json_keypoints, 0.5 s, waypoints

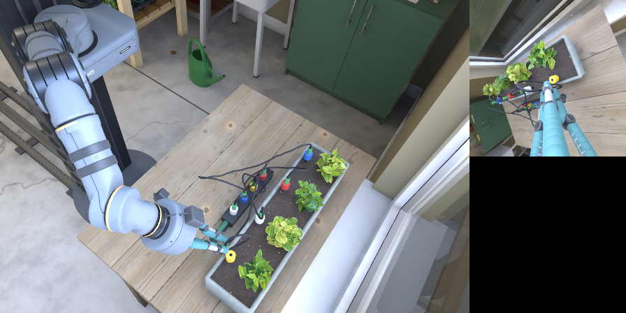R 732 -171 183, 44 43 -79, 33 -89 -31, 14. Base. Camera 904 -417 973, -30 49 -82, 80 59 5
{"arm": {"points": [679.7, -222.8, 277.6, 726.5, -155.4, 188.3, 737.8, -185.8, 177.8]}, "base": [0.0, 0.0, 0.000]}

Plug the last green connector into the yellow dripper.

{"arm": {"points": [689.9, -215.7, 270.3, 740.7, -154.2, 180.1, 747.4, -172.0, 174.0]}, "base": [0.1, 0.0, -0.001]}
